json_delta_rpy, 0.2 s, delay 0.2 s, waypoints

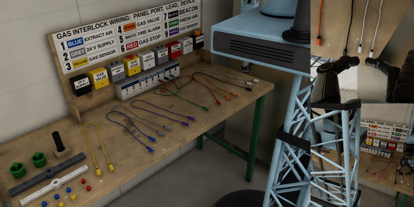R 391 -450 92, -7 -10 -99, 21 -97 8, 13, tips 0 -19 158, 30 124 157, 0 18 159, -30 125 157. Base. Camera -261 834 757, 65 -55 -53, -69 -72 -9

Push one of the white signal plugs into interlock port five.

{"arm": {"position": {"x": -3.0, "y": 0.1, "z": -4.9}, "rotation": {"roll": 0.7, "pitch": 0.2, "yaw": -5.4}, "thumb": {"thumb_x": 0.0, "thumb_y": -0.5, "thumb_z": 0.0}, "index": {"index_x": 0.0, "index_y": 0.0, "index_z": 0.1}, "middle": {"middle_x": 0.0, "middle_y": 0.4, "middle_z": 0.2}, "ring": {"ring_x": 0.0, "ring_y": 0.0, "ring_z": 0.1}}}
